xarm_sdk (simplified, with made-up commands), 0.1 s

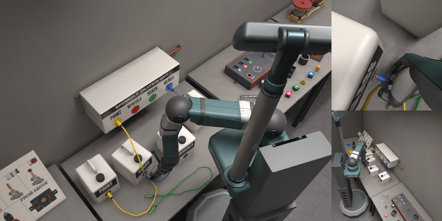R 212 443 40, -9 80 -60, 31 -55 -78, 3, tips 18 34 107, 18 58 108, 6 45 63. Base. Camera -454 564 1469, 58 -18 -79, -30 -95 0
arm.set_servo_cartesian([211.6, 443.3, 39.6, -127.4, -11.2, 14.9])
arm.set_gripper_position(23)
arm.move_thumb(18.2, 34.0, 106.6)
arm.move_index(18.2, 58.4, 108.2)
arm.move_middle(6.4, 44.7, 62.8)
base.move(0.0, 0.0, 0.0)

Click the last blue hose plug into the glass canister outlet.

arm.set_servo_cartesian([210.0, 443.4, 37.9, -127.6, -11.1, 14.9])
arm.set_gripper_position(0)
arm.move_thumb(20.7, 56.2, 92.0)
arm.move_index(23.5, 36.8, 93.2)
arm.move_middle(6.4, 44.5, 62.6)
base.move(0.2, 0.0, 0.0)
